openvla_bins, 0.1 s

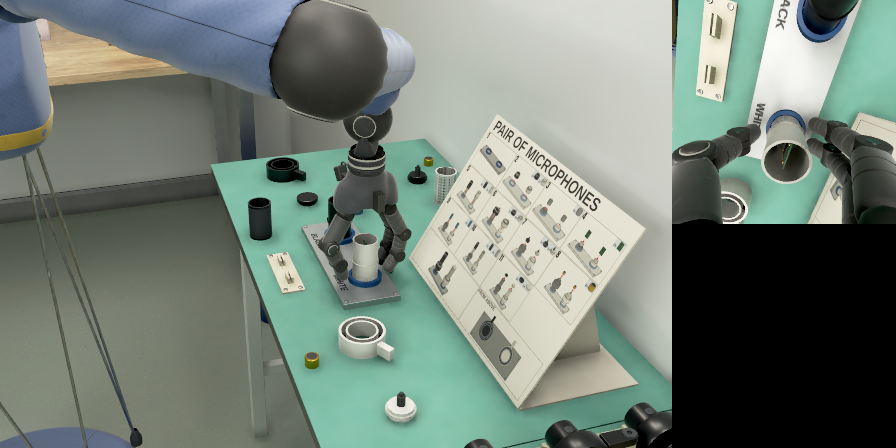R 47 67 1401, -1 87 48, 88 -23 42, 61, tips 0 -42 177, 15 41 178, -15 41 178. Base. Camera 1576, 0 -88 -48

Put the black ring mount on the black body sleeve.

128 128 128 128 128 128 141 128 128 128 128 128 128 128 128 128 128 128 128
